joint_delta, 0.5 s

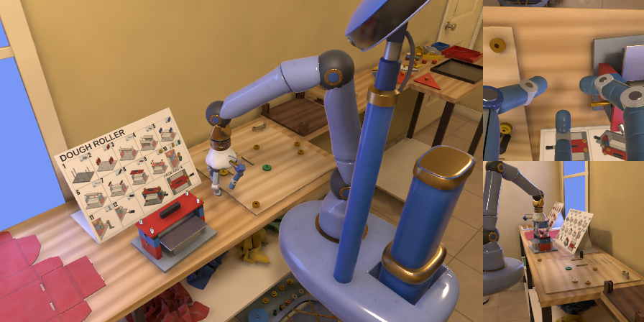R joints -33 9 5 115 0 57 -24, 357 228 144, -1 1 -100, 49 87 0, 40, tips 0 -28 147, 24 14 147, -25 14 146. Torso joints 516. Base. Camera -396 796 909, 62 -53 -58, -66 -75 -1

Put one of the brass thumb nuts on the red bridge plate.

R598453474696496347058501t500500500i500500500m500500500 B500500500
